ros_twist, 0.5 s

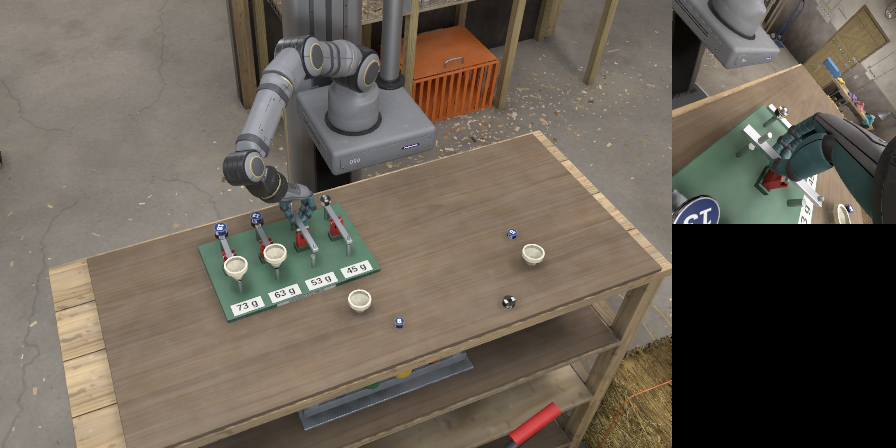R 404 -274 92, 0 0 -100, -6 100 0, 7, tips 12 30 104, 20 49 105, 5 49 105. Base. Camera 1426 -585 1160, -65 25 -72, 37 93 -1

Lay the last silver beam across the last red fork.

twist: {linear: {x: 0.000, y: -0.001, z: -0.021}, angular: {x: 0.00, y: 0.00, z: 0.00}}
gripper: {position: 0.000}
thumb: {thumb_x: 0.000, thumb_y: 0.000, thumb_z: 0.000}
index: {index_x: 0.000, index_y: 0.000, index_z: 0.000}
middle: {middle_x: 0.000, middle_y: 0.000, middle_z: 0.000}
cmd_vel: {linear: {x: 0.000, y: 0.000}, angular: {z: 0.000}}
